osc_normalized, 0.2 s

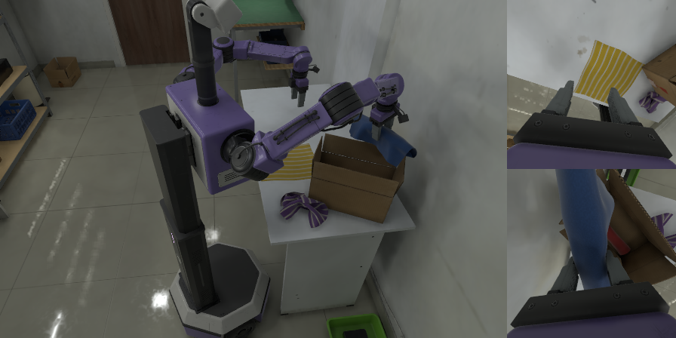R 624 -240 358, 21 2 -98, -97 -8 -21, 50. L 564 205 282, 0 0 -100, -20 -98 0, 64. Base. Camera -276 -878 1102, 36 64 -68, 87 -49 -1

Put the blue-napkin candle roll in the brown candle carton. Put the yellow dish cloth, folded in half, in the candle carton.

[-0.073, 0.036, -0.013, -0.023, 0.065, 0.180, 0.16, 0.000, 0.000, 0.000, 0.000, 0.000, 0.000, -0.36, 0.000, 0.000, -0.001]
